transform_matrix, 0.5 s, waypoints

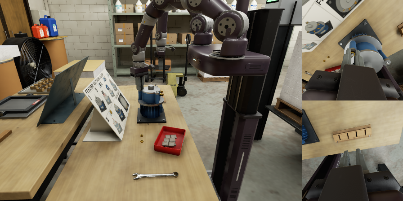R 271 -405 231, 1 0 -100, 1 -100 0, 20. L 413 -96 188, -1 0 -100, -77 -63 0, 12. Base. Camera 374 893 534, -2 -92 -40, -100 3 -1
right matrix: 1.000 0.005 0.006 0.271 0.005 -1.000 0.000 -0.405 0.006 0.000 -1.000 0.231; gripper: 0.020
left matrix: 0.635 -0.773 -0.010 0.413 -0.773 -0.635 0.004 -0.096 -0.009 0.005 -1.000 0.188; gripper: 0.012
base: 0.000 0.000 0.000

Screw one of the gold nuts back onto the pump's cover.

right matrix: 1.000 0.005 0.004 0.272 0.005 -1.000 -0.001 -0.405 0.004 0.001 -1.000 0.230
left matrix: -0.360 -0.933 -0.005 0.415 -0.933 0.360 0.002 -0.097 0.000 0.006 -1.000 0.186; gripper: 0.000
